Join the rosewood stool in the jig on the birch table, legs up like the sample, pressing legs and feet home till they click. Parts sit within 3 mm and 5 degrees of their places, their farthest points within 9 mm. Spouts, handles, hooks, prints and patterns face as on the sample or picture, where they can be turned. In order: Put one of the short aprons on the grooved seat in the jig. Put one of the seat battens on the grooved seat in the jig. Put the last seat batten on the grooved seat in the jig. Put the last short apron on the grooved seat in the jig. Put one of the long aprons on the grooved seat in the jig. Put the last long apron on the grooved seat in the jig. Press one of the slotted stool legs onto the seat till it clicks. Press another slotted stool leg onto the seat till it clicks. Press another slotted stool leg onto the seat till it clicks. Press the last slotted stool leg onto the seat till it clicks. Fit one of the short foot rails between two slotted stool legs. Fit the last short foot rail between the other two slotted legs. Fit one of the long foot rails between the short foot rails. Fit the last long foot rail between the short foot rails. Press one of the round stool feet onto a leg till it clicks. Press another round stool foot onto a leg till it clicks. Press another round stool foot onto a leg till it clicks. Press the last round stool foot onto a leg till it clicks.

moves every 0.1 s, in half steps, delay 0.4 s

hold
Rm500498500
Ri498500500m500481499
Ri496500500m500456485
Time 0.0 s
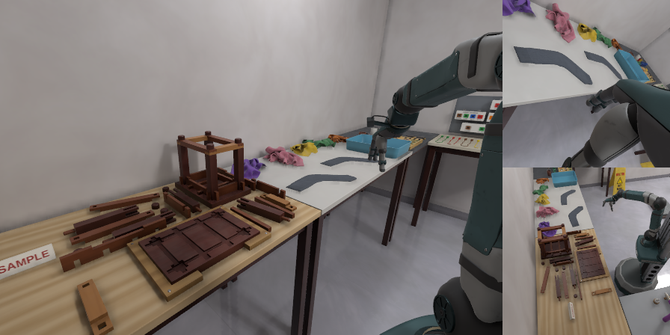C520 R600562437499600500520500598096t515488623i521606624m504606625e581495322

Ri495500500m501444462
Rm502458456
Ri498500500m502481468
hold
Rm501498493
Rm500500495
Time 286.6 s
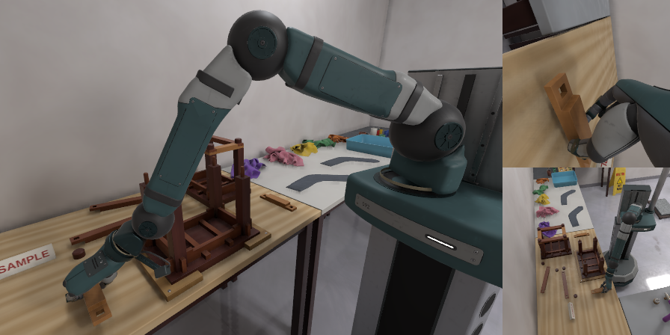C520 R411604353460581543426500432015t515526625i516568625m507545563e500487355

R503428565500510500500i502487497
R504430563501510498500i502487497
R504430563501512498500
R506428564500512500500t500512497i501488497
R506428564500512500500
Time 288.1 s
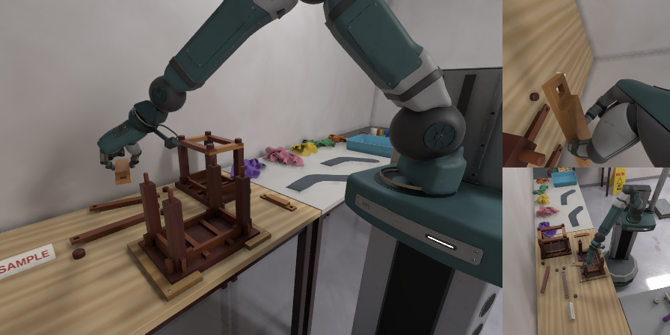C520 R415549399474581552410500456015t515526624i515568625m507545563e524456372

R508502596500514500500
R508508596500514500500
R508510596500514500500
R508510596500514500500t501512497i502488497
R507510593502514501500t501511497i502489497
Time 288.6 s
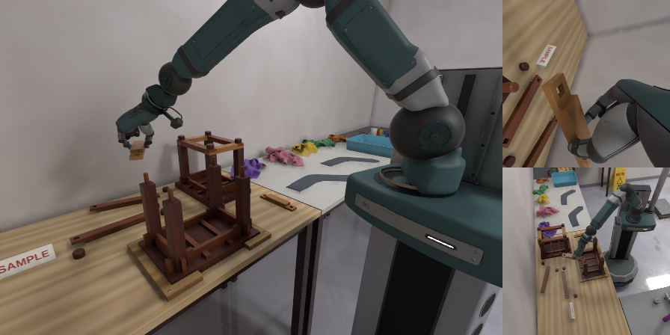C520 R416542422481581555405500468015t515527624i515568625m507545563e526455379

R507510593502514501500
R507508586502512501500
R506506571500510500500t500513497i501487497
R505506550500508500500
R504502533t501514497
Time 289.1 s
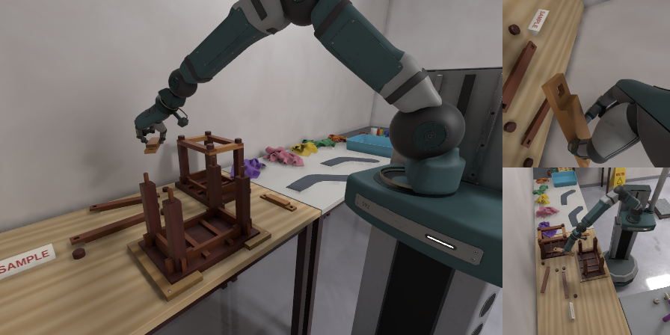C520 R418545446489581557402500480015t515526624i515568625m507545563e523461388

R502500515i502487497
hold
Rt501512497i502488497
Rt501511497i502489497
Rt500510498i501490498
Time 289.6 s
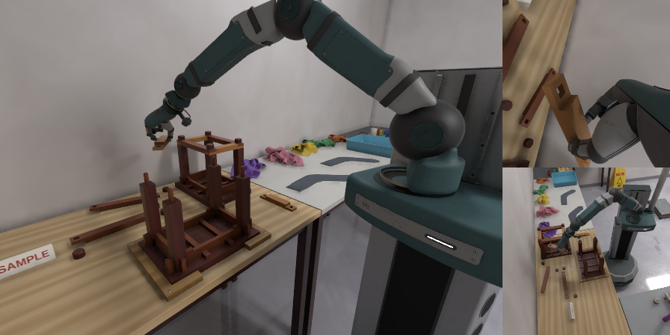C520 R419547460493581558401500487015t515527624i515568625m507545563e521466395

B496500504
Rt501512497i501488497 B488500511
Ri502488497 B478500521
R504498500t501510498i502490498 B469499530
Rt501509498i502491498 B461499538
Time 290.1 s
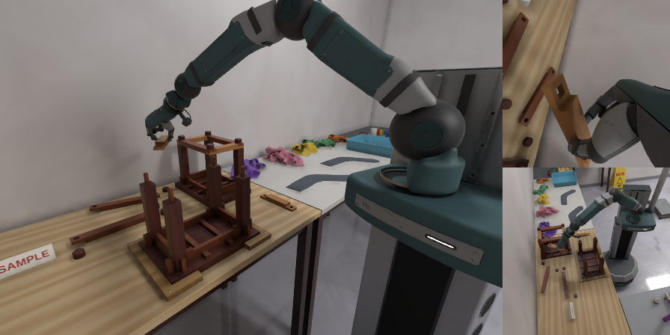C520 R420547460493581558401500487015t515526624i515568625m507545563e521467395

R499498497i501491498 B454498544
Rt501508498 B447497550
Rt501509498 B441497556
R503500499 B435496558
B431496562
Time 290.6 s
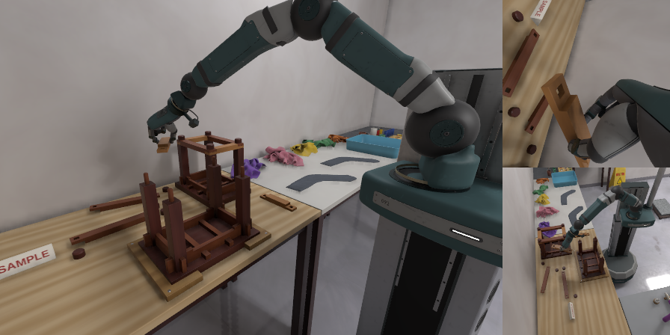C520 R424547452488581557402500478015t515526625i516569625m507545563e530467396

Rt500510498i501490498 B429495565
R500498500 B427495566
B426495566
B426495565
Rt501509498i501491498 B428495564
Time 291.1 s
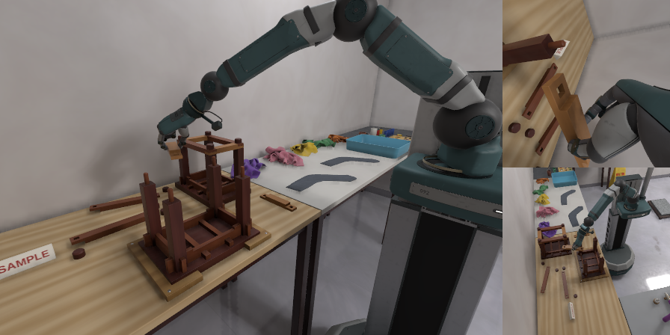C520 R438547433476581553409500458015t515526625i515568625m507545563e552466400

Rt501508498i501493498 B430496562
Rt501507498 B435496557
Ri501494499m500500501 B440496554
Rt500509498i501491498 B446497549
Rt501513497i502487497 B453498541
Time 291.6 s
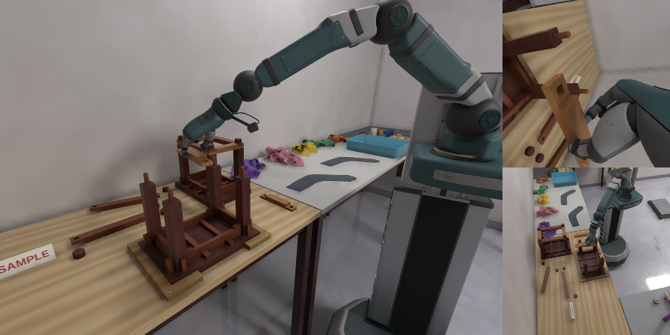C520 R458547415463581546422500438015t515526625i515568625m507545563e577466412

B460498535
R498500499t501513497i502486497m500500499 B468498529
R498500499 B476499521
B486499511
R499502502
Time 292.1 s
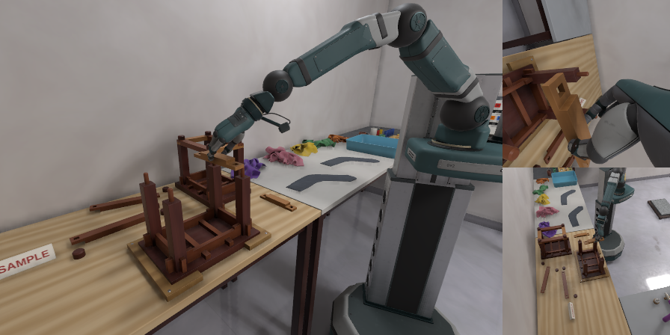C520 R476547407456581538434500425015t515527624i516568625m506545564e594466425

Rt501512497i501488497
Rt501511497i501489497
Rt501510498i501490498
hold
hold
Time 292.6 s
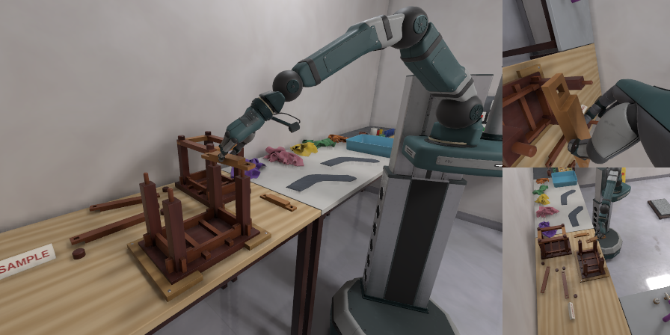C520 R481547406454581536438500422015t515526624i516568626m507545563e599466431

hold
Rt500509498i500491498
Rt500507499i500493498
Rm500500501
Rt500506499i501494499 B500500500
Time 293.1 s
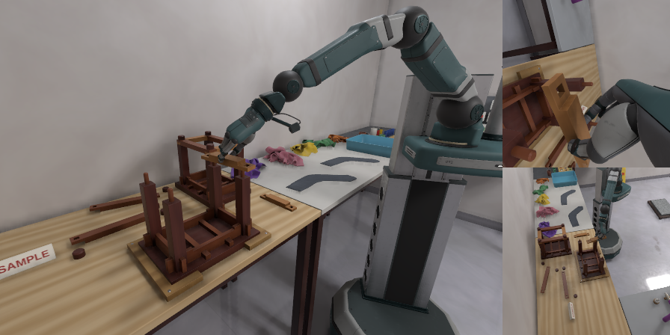C520 R481547405454581536438500421015t515526624i516568626m507545563e599466430

R500500507500502500500t500506499i501495499m500500502
R499500518m500500502
R496498537499506502500
R494498560497512501500t500505499m500500502
R494502576497514501500
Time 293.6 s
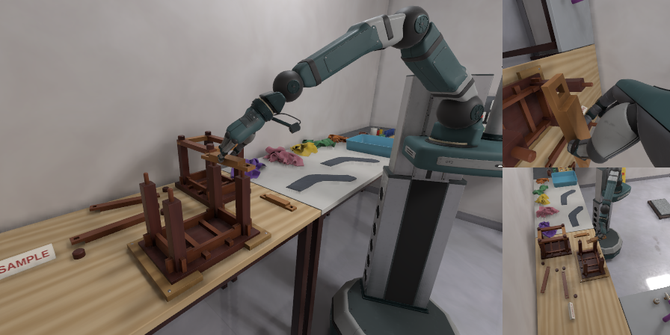C520 R481547405454581536438500421016t515526625i515568626m507545563e599466430

R494508580497514501500t500506499
R494512564499512502500
R498516538t501507498i501494498
R499514518m500500499
hold
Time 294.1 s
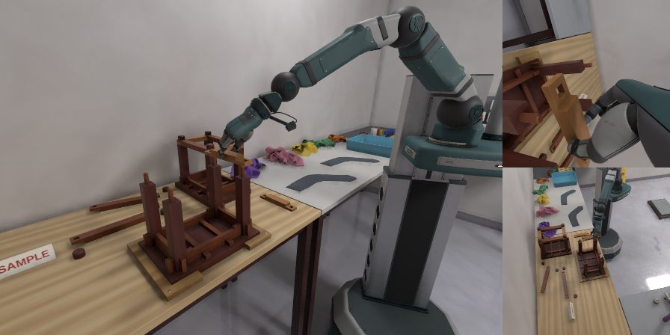C520 R480547419457581539432499427016t515525625i515568626m507544566e599465435

Rt500511498i501490498
R502500501t500513497i501487497m500500498
hold
R500500500498502499500t501513497i502486497
R500502500m500500499
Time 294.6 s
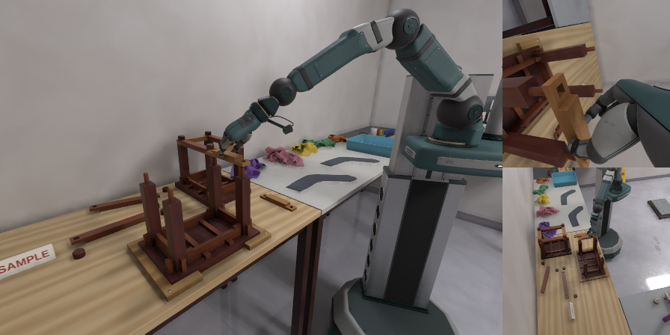C520 R479550426458581540429498430016t515526624i515569625m507545566e598466438

R499506502498502499500
R499510502499502497500
R500512500
R500516500t501512497i501488497
R500516500
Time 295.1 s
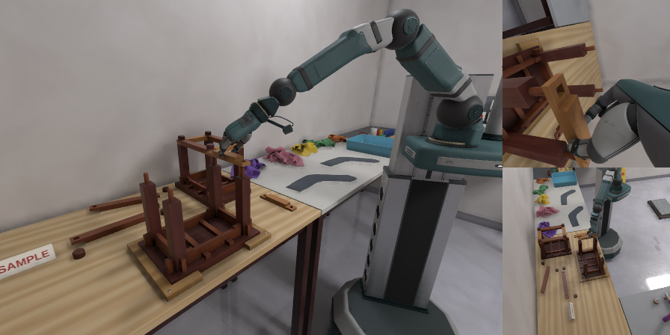C520 R480551426458582540428498430015t515526624i516568625m507545564e598466438

R502516501t500511497i501489497
R500516500i501490498
R500514500t500510498
R500512500t501511497i502488497
R503508499
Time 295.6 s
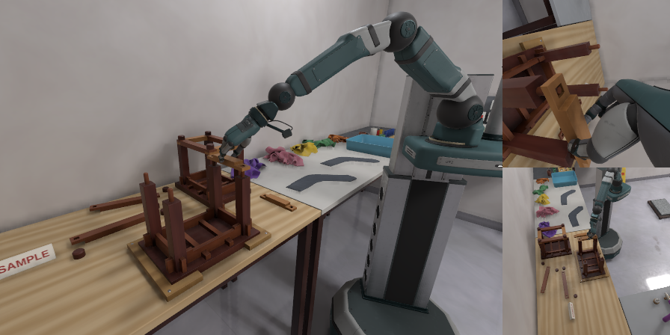C520 R479554426460582540428498431015t515526624i515568625m507545563e597468438

hold
R500502500
Rt502513497i502487496
hold
Ri502487497
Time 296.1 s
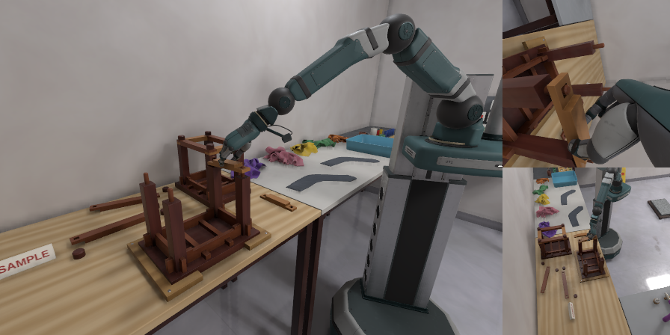C520 R479557426460582540428498431015t515526624i515568625m507545563e596469438

R503502499t501513497
R501504498
R501510498
R500516500
R500516500
R500518500
hold
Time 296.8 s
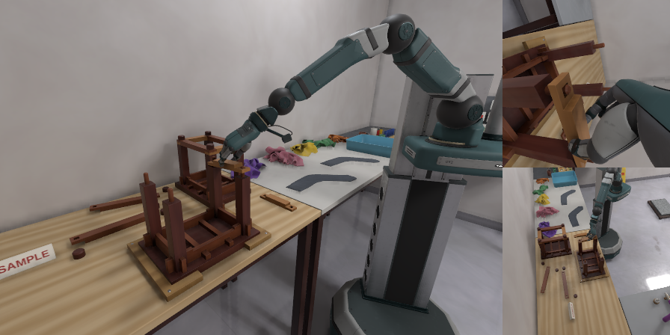C520 R479557426460582540428498431015t514527624i515569625m507545563e596469438

R500512500t504512497
hold
hold
R500506500
R500502500t504509498i501490497
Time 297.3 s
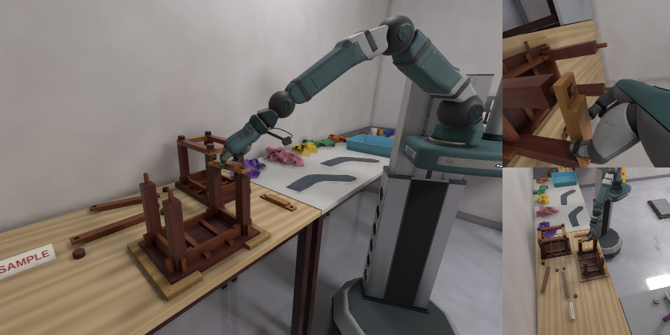C520 R480559426459582540428498431014t513527624i515569625m507545563e595470437

R500500500t501503499i500496499
Rt500499500i500501500
Rt499497500i500503500
Rt500495500i501505500
Rt501494500i500505500m500499505
Rt502495500i500503500m500500506
Rm500500506
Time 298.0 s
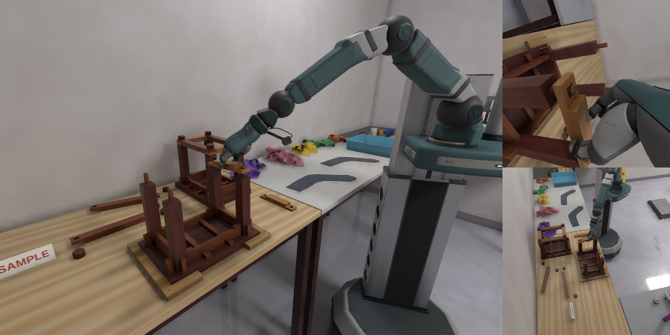C520 R480559426460582540428498431017t513526624i515570625m507545563e595470437

Ri500499500m500500506
Rm500499505
hold
hold
R500490500
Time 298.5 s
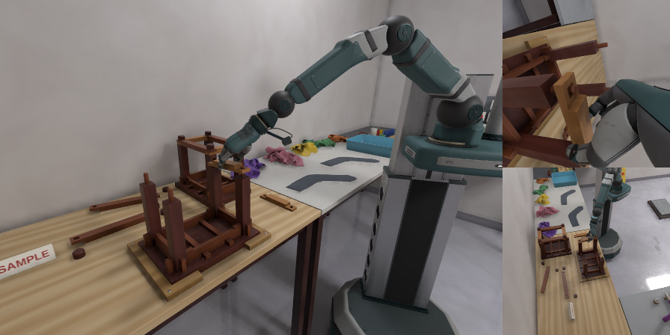C520 R480559426460582540428498431025t514519624i515575625m507544569e595470437

R500480500498502499500t501504500i500496500
R500470500492508498500
R500470500485514493500i500496500
R497472501478520489500t500503500i500496500
R498476499475524487500t500503500i500496500
R503484495473526486500i500496500
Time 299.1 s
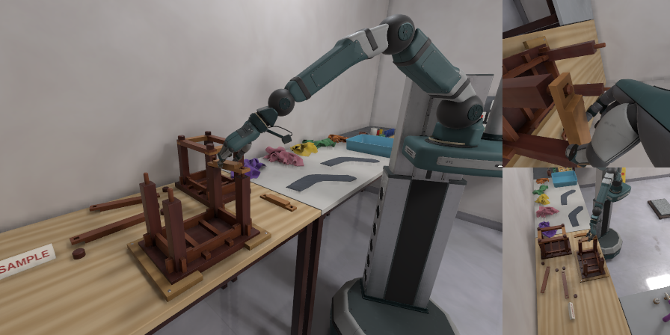C520 R479557426460583540428498431023t515520624i515573625m507543574e596469438

R507490492473526486500t500503500i500495500
R509496489475528487500t500503500
R510500487475528487500i500495500
R510502487476528486500t500503500i500495500
R510502487476528486500t499503500i500495500
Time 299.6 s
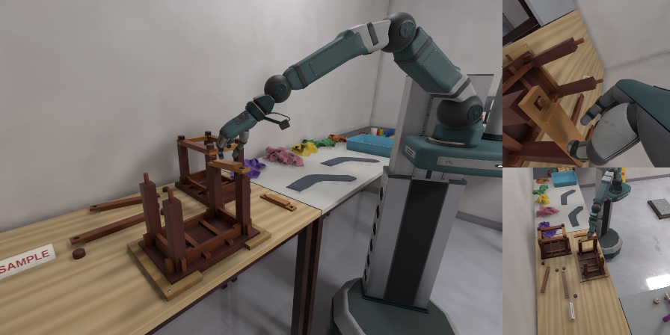C520 R480551425474592530416494446015t515525624i515567625m507543574e596468438

R510502487478528487500t500498500i501495500
R510502487479528488500i501495500
R508502491483522490500i501495500
R504502493488516493500i500495500
R502500497i500495500
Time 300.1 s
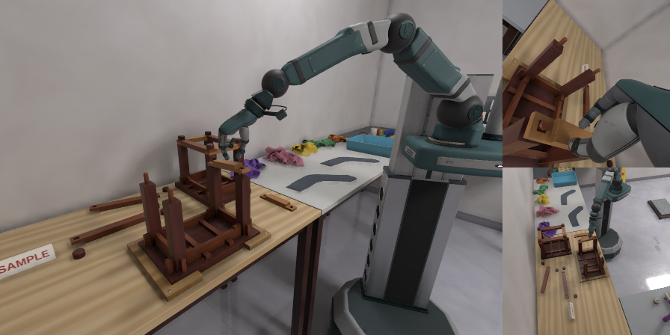C520 R483551422491599512405495470008t515529624i516560626m507543574e596469438

Rt500504500i500496499
Rt500505500
Ri500499500
Rt500505500
Rt500504500
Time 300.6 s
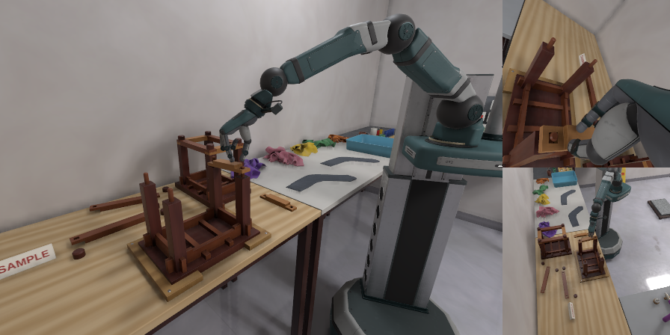C520 R485552419500600500401500487007t515526624i516553626m507543574e596469437

Rt500504501
Rt500504501
R500502500t500505500
R500506500t500507500
R503512499t499507500
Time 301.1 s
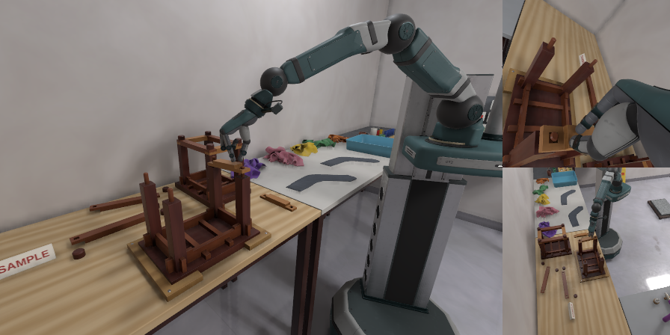C520 R485552419500600500401500487000t515532624i517551626m507543574e596469437

R503516499
R503520499t500506498i501494498
R500524500t501508497i502491497m500500498
R500528500t501511496i502488496m500500497
R500530500t501514494i502486494m500500497
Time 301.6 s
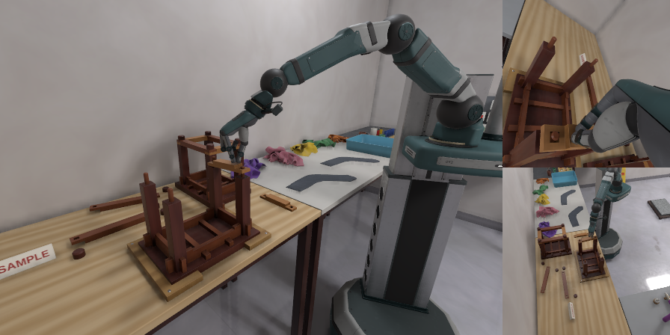C520 R485552419500600500401500487000t515539625i517551626m507543574e596469437

R501530503t501514495m500500497
R501530503t501512495i502488495m500500497
R501532503t501513495i502487495m500500497
R499534502m500500497
Rm500500497
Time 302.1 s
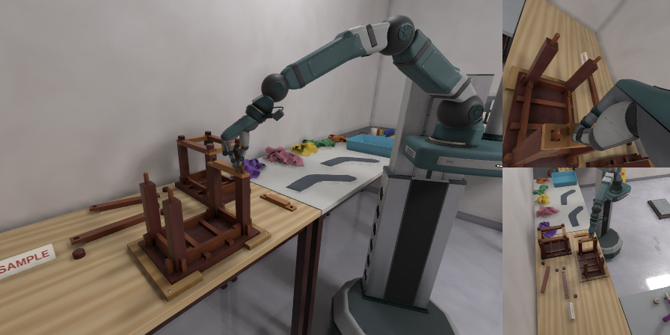C520 R486556419500600500401500487000t515541625i517550625m507543571e595470437

Rm500500497
Rm500500497
Rm500501498
R499532502
R499520502m500501499
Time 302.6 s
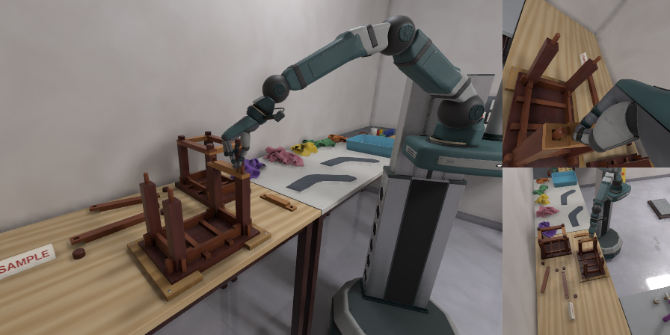C520 R486556419499600500401499487000t515541624i517550625m507543567e595470437

R501504503t501512496m500501499
R509486508507492504500t501504498i501496498m500500502
R521468512514484508500t500488500i499513501m500500506
R527466514513484510500t500479500i498523501m500499510
R525482513510488506500t500479501i498524500m500499508
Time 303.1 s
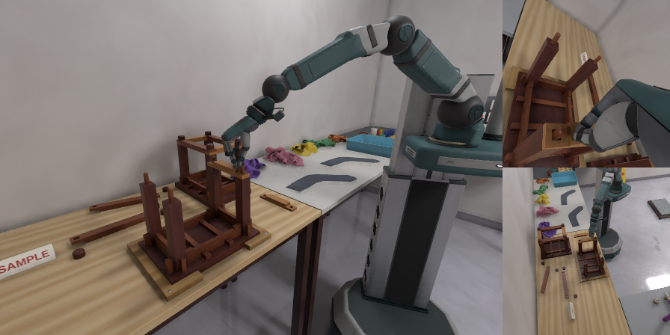C520 R486556419500600500401500487000t515541624i517550625m507544563e595470437

R514498508m500499504
R504500505m499500502
Ri500502500
hold
Rm500500501 B499500499
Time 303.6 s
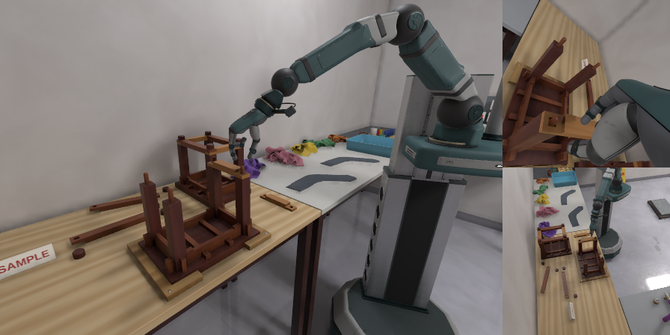C520 R491551422494599508403496476021t515522625i515572626m507543573e601463438

B491500489
B478501471
R501500505 B467501455
R501498510 B464502451
B470501461
